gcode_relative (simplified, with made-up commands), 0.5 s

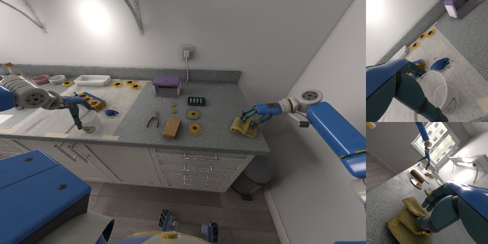R 594 -198 47, -1 41 -91, -2 91 41, 25, tips 15 27 124, 21 67 125, 4 67 126. L 442 541 76, 0 0 -100, -95 -31 0, 96, tips 15 12 123, 21 -106 124, 4 -106 125. Base. Head 12 45. Camera 133 18 461, 69 15 -71, 21 -98 0

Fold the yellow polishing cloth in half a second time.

T1 G91 G1 X-0.2 Y4.8 Z-3.8 A-6.0 B0.0 C0.1 S25.7
